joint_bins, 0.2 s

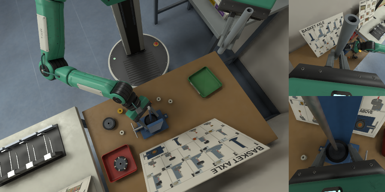R joints 34 32 -50 102 -150 57 21, 653 -106 79, 61 36 -71, 52 -86 1, 65. L joints 78 55 -57 123 -104 67 25, 578 151 437, 56 -52 -64, -68 -73 0, 15. Torso joints 627. Base. Camera 757 -125 812, -30 4 -95, 34 94 -7

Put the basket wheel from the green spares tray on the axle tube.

128 128 127 128 127 129 128 182 128 128 128 128 128 128 128 17 128 128 128 128
